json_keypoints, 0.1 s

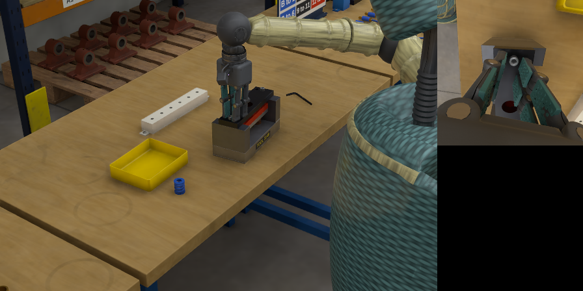R 679 -92 138, 0 0 -100, 99 10 0, 22. Base. Camera -605 1040 1051, 66 -55 -51, -65 -76 -3
{"arm": {"points": [678.3, -92.6, 258.3, 657.8, -94.7, 138.2, 699.5, -90.3, 138.3]}, "base": [0.0, 0.0, 0.000]}

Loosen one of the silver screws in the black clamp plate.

{"arm": {"points": [672.4, -90.8, 257.0, 652.8, -84.4, 137.0, 692.7, -97.3, 137.1]}}
